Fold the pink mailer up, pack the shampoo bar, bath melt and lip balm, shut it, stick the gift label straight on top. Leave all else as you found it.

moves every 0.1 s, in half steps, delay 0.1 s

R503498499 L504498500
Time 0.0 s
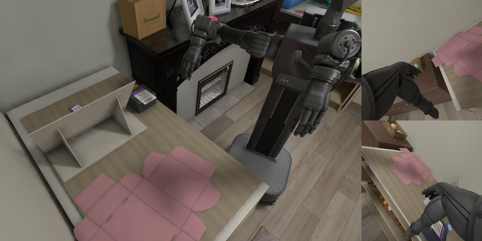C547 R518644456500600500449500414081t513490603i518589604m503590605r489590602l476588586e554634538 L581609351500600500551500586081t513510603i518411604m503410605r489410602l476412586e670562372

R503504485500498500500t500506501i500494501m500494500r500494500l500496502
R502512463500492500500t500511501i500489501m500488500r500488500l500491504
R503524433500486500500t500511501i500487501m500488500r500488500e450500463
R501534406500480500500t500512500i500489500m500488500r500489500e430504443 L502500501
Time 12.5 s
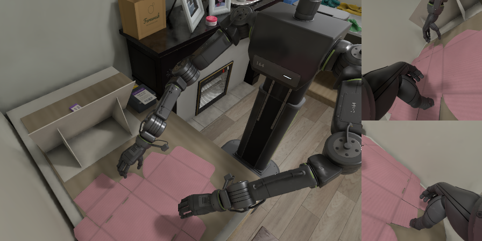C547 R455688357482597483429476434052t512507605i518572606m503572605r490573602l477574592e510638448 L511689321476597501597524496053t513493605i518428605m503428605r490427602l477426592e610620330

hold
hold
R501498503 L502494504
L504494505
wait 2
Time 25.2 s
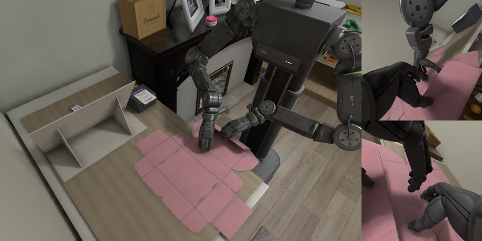C547 R535701400500600500480500402063t512502605i517577606m504578605r490580602l477580590e525651496 L554692402460591487586542528045t511487605i518430605m503430605r490430602l477428592e650649367

L483538482t499496500
L489528488t500499500
L495510497t500501500
L506484506t501503500
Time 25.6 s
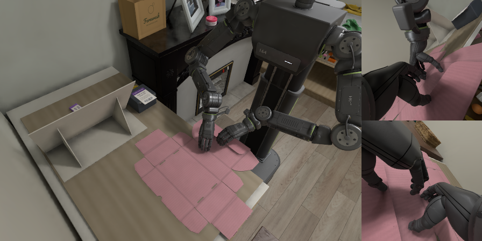C547 R535701400500600499480500402063t512502605i517577606m504578605r490580602l477580590e525651496 L552696400460591487586542528041t511484604i518430605m503430605r490430602l477428592e649650368

R501510503 L516462515t501504500
R501492503 L533444531t501506500
R502468504 L546434544t501507500
R501436503 L555432552t501507500
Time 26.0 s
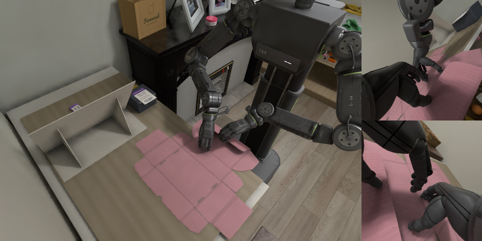C547 R535700400500600500480500402065t513501605i517578606m504579605r490580602l477580590e524651497 L555690403460591487586542528046t512488604i518430605m503430605r490430602l477428592e651649367

R501414503t500498500m500501501 L558432554t501505500
R501416503 L551438547t501503500
R502432504 L540448538t501500500
L524464522t500499500
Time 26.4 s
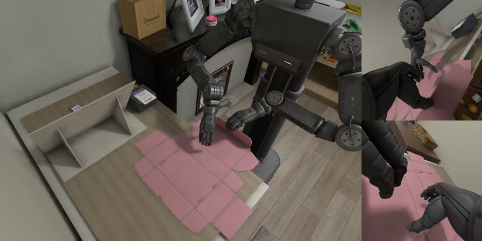C547 R535688400500600500480500402067t513499605i518579606m504580606r490580602l477580590e521648496 L563680410460591487586542528050t513493604i518430605m503430605r490430602l477428592e654649368

R502478501 Le506506506
hold
hold
hold
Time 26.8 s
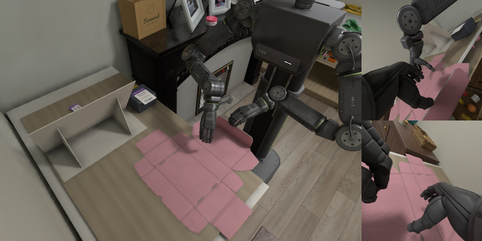C547 R535685400500600500480500402067t513499605i518579606m504580606r490580602l477580590e521647496 L564678411460591487586542528049t513492604i518430605m503430605r490430602l477428592e655650368

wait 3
R500500500 L503500502
R500502500
hold
hold
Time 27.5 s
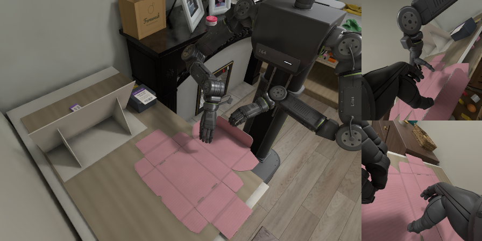C547 R535685400500600500480500402067t513499605i518579606m504580606r490580602l477580590e521647496 L565678411460591487586542528049t513492604i518430605m503430605r490430602l477428592e655650369

hold
R496474507500494500500r500499500l500499500
R488448511501486503500t500506500i500494500m500494500r500494500l500494502
R476414518501476503500t500511500i500489500m500489500r500488500l500490502
R470392521502468504500t500511500i500489500m500489500r500488500
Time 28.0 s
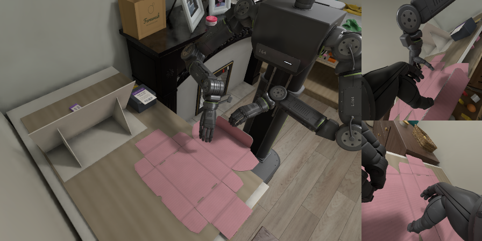C547 R534681401500600500483500401062t513502605i518575606m504577606r490576602l477577591e518644497 L565678411460591487586542528049t513492604i518430605m503430605r490430602l477428592e655650369

R465376525503462502500t500511500i500491500m500490500r500494500l500494500e443422511
R464368527503460502500i500497500m500498500r500495500l500496500e437404509 L500496500t500497500i500503500m500503500r500503500l500502500
R465364528503460502500t500499500i500498500m500498500r500498500l500499500e436386511 L500476486t500494500i500505500m500505500r500505500l500504500e511496498
R465364528503460502500t500499500i500499500m500499500r500497500l500498500e443384511 L496452469i500505500m500505500r500505500l500504500e512488489
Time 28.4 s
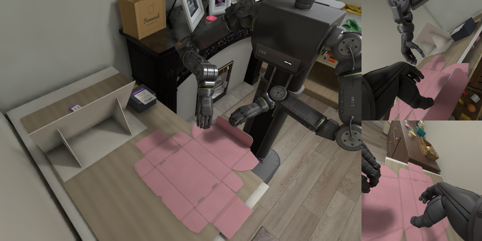C547 R528663404498600501502501400040t513514605i518566606m504567606r490566602l477568592e509631498 L565678411460591487586542528047t513491604i518432605m503431605r490431602l477429592e655650368

R465364528502460504500t500510498i500492499m500494499r500499500e450378511 L497436457t500497500i500501500m500501500l500504500
R465364528502460504500t500502500i500499500m500498500e459378512 L495434456t500488498i500506499m500503499
R464364527503460502500t500508499i500496499m500497499e466380512 L497450467t500498500i500502500m500501500r500501500
R464368527503462502500t500497500i500503500m500501500e476386508 Lt500489498i500507499m500504499
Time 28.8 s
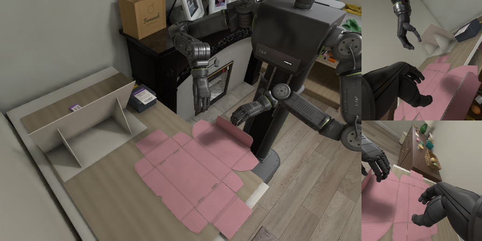C547 R523643408495600502523503403033t513517604i518562605m504563605r490565602l477566592e502613501 L564669405460591487586542528033t513482604i518437605m503435605r490435602l477433592e657646365

R470384524503466502500e483398508 Lt500505501i500498500m500500501
R475406520502472501500e490416508
R487438513502482501500 Lm500499500
hold
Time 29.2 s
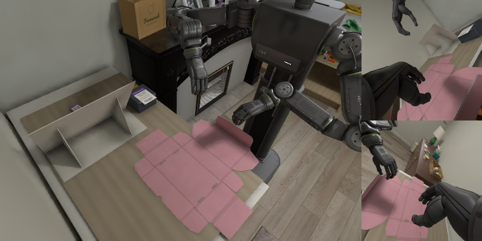C547 R518626412493600502540505408036t513515604i518564605m504564605r490565602l477566592e500599502 L563666404460591487586542528035t513484604i518437605m503436606r490435602l477434592e656645364

R498486503
hold
hold
hold
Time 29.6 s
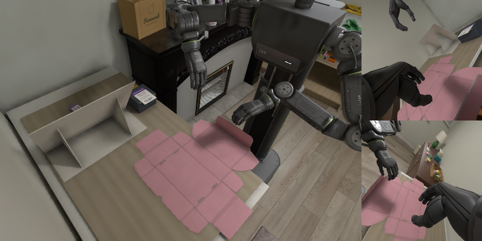C547 R517624412493600503542505409036t513515604i518564605m504564605r490565602l477566592e500598502 L563667404460591487586542528037t513485605i518436605m503436605r490435602l477434592e657645364

L500498500
L492494497500500504500
L472482489499502513500
L442464479496504528500
L406440468492508545500
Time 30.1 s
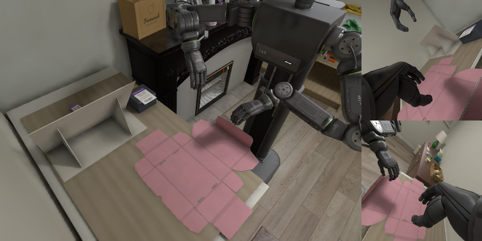C547 R517624412493600503542505409036t513515604i518564605m504564605r490565602l477566592e500598502 L560664402455588486584547527037t513485605i518436605m503436605r490435602l477434592e655645364

L375412457489514562500
L355382452481522573500
L345358449473532578500
L345344452464544577500
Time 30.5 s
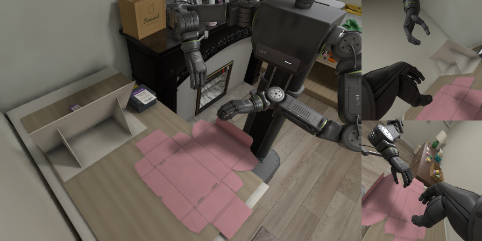C547 R517624412493600503542506409036t513515604i518564605m504564605r490565602l477566592e500598502 L538649395427567486565574516037t513486605i518436605m503436605r490435602l477434592e648643362

L355342456457554567500
L368354457447558552500e410458480
L383376456443560532500e409452482
L398404448441556510500
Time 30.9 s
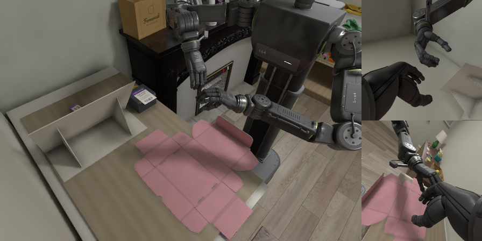C547 R517624412493600503542506409036t513515604i518564605m504564605r490565602l477566592e500598502 L513623388407537499536590475037t513486605i518436605m503436605r490435602l477434592e634637359

L414434435442548486500e413444491
L431460422447536468500e418440494
L449480410453526455500e424438496
L465494406463514447500e433438497
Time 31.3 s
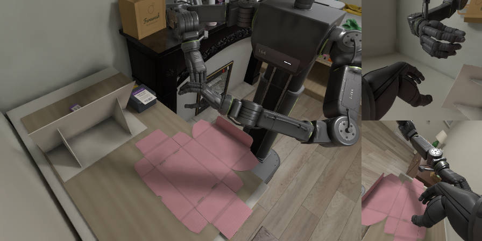C547 R517624412493600503542505409036t513515604i518564605m504564605r490565602l477566592e500598502 L503617379412548506538576447037t513486605i518436605m503436605r490435602l477434592e622629358

L483502408471506445500e443444499
L496504419480498449500e454454501
L503504433487496458500e463462502
L506502454492496468500e475472503
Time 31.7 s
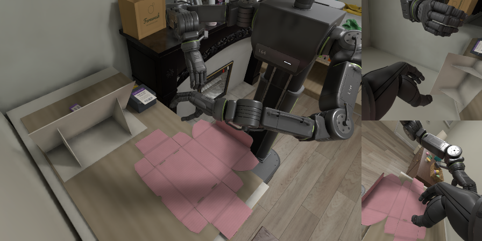C547 R517624412493600503542505409036t513515604i518564605m504564605r490565602l477566592e500598502 L501619365428569500554556437037t513486605i518436605m503436605r490435602l477434592e614621357

hold
L505500489
hold
hold
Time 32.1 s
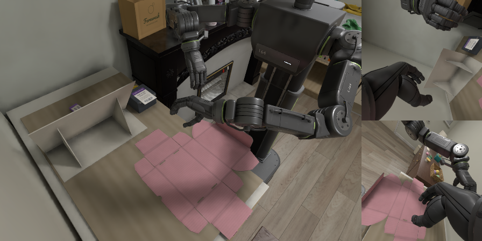C547 R517624412493600503542505409036t513515604i518564605m504564605r490565602l477566592e500598502 L501619362434575498559550436037t513486605i518436605m503436605r490435602l477434592e613619358

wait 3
L504498500
L504496500
hold
hold
B501498500
B506492500
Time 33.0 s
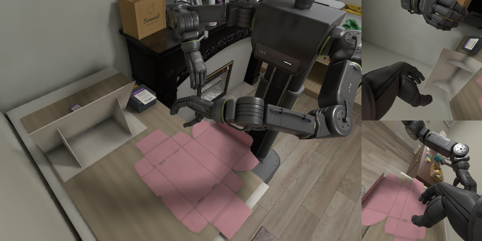C547 R517624412493600503542505409036t513515604i518564605m504564605r490565602l477566592e499598502 L501619362434575498559550436037t513486605i518436605m503436605r490435602l477434592e612619357

B513482500
B520471500
B527462499
B532454499
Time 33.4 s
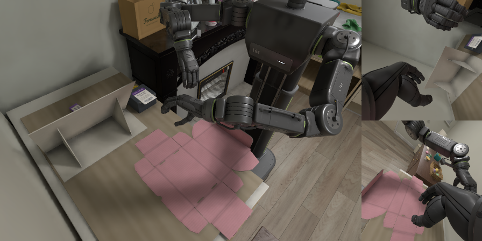C547 R505624415493600503542506409036t513515604i518564605m504564605r490565602l477566592e487598505 L489619364434575498559550436037t513486605i518436605m503436605r490435602l477434592e599619360

B536449499
B538446500
B538446499
B537448499
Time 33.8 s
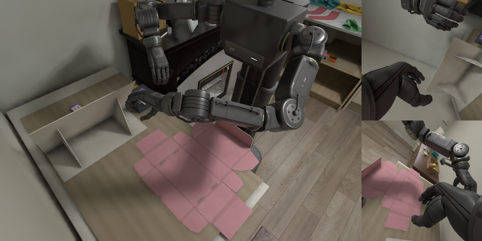C547 R474624421493600503542505409036t513515604i518564605m504564605r490565602l477566592e460598511 L458619371434575498559550436037t513486605i518436605m503436605r490435602l477434592e573619366

B534453499
B529459500
B522468500
B515478500
